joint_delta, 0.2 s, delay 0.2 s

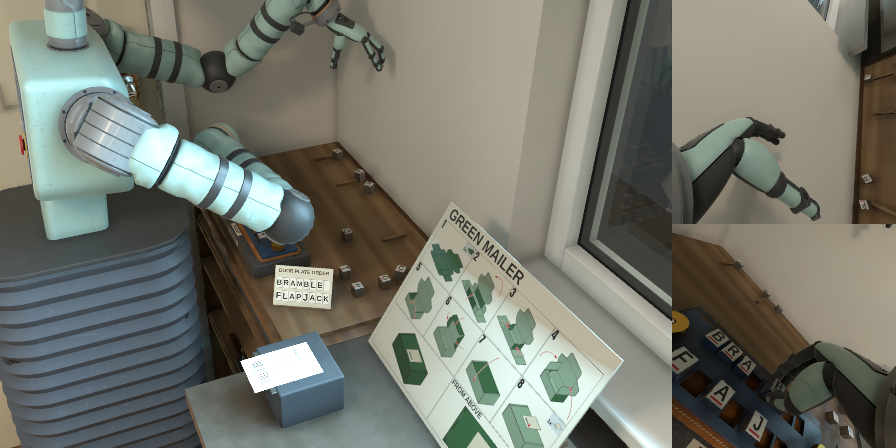R joints 58 25 -79 120 63 -130 146, 363 -6 82, 3 -1 -100, 100 -4 3, 14, tips 13 25 104, 20 51 106, 5 52 105. L joints 66 15 -11 90 69 -123 40, 597 76 335, 18 13 -98, -81 58 -7, 81, tips 12 10 103, 20 -89 104, 5 -89 105. Torso joints 275. Base. Camera -42 -1314 933, 33 77 -55, 92 -39 0

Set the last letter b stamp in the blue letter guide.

R497491492482497500494486t502516495i498490496m499494497 Lt500500500i500500500m500499500 B500500500
